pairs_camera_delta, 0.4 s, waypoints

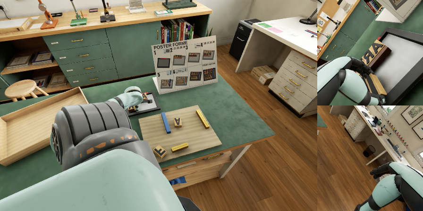R 475 333 235, 3 68 73, 88 -37 31, 81, tips 13 -10 103, 18 89 104, 3 90 105. L -130 8 882, -2 69 73, 25 71 -66, 45, tips 12 -9 105, 18 -67 105, 4 -67 105. Base. Head 61 46. Camera 1475, -3 -68 -73

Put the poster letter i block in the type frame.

R: position x=+0 y=+0 z=+0 rotation rx=+0.1 ry=+0.0 rz=+0.0 | L: position x=+0 y=+0 z=+0 rotation rx=+0.2 ry=+0.3 rz=-0.7 thumb thumb_x=+0 thumb_y=+1 thumb_z=+0 index index_x=+0 index_y=-1 index_z=+0 middle middle_x=+0 middle_y=-1 middle_z=+1 | base forward=+0 left=+0 turn_left=-0.1
